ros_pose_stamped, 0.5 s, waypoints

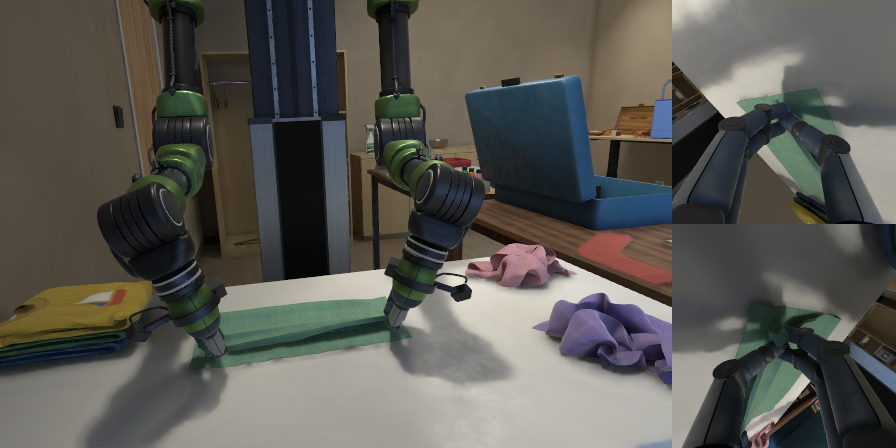R 454 -129 831, -62 -2 -79, -64 -57 52, 0, tips 0 -5 143, 12 4 146, -12 -2 144. L 402 164 829, -59 -15 -79, 76 -42 -49, 0, tips 0 4 145, 12 -4 147, -12 -4 146. Base. Camera 1055 51 1149, -97 3 -24, 4 100 -4
right_pose: {position: {x: 0.4544, y: -0.1288, z: 0.8306}, orientation: {x: 0.839, y: -0.436, z: -0.284, w: 0.162}}
right_gripper: {position: 0.0000}
right_thumb: {thumb_x: 0.0000, thumb_y: -0.0053, thumb_z: 0.1435}
right_index: {index_x: 0.0115, index_y: 0.0043, index_z: 0.1464}
right_middle: {middle_x: -0.0115, middle_y: -0.0020, middle_z: 0.1442}
left_pose: {position: {x: 0.4021, y: 0.1636, z: 0.8293}, orientation: {x: -0.785, y: -0.528, z: 0.304, w: 0.110}}
left_gripper: {position: 0.0000}
left_thumb: {thumb_x: 0.0000, thumb_y: 0.0040, thumb_z: 0.1455}
left_index: {index_x: 0.0115, index_y: -0.0042, index_z: 0.1467}
left_middle: {middle_x: -0.0115, middle_y: -0.0039, middle_z: 0.1457}
base: {forward: 0.0000, left: 0.0000, turn_left: 0.000}

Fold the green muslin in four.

right_pose: {position: {x: 0.4584, y: -0.1271, z: 0.8296}, orientation: {x: 0.839, y: -0.435, z: -0.283, w: 0.163}}
right_thumb: {thumb_x: 0.0000, thumb_y: 0.0068, thumb_z: 0.1364}
right_index: {index_x: 0.0115, index_y: -0.0067, index_z: 0.1404}
right_middle: {middle_x: -0.0115, middle_y: -0.0070, middle_z: 0.1403}
left_pose: {position: {x: 0.4066, y: 0.1632, z: 0.8287}, orientation: {x: -0.786, y: -0.527, z: 0.304, w: 0.111}}
left_thumb: {thumb_x: 0.0000, thumb_y: -0.0110, thumb_z: 0.1355}
left_index: {index_x: 0.0115, index_y: 0.0068, index_z: 0.1397}
left_middle: {middle_x: -0.0115, middle_y: 0.0050, middle_z: 0.1398}
base: {forward: 0.0002, left: 0.0000, turn_left: 0.000}
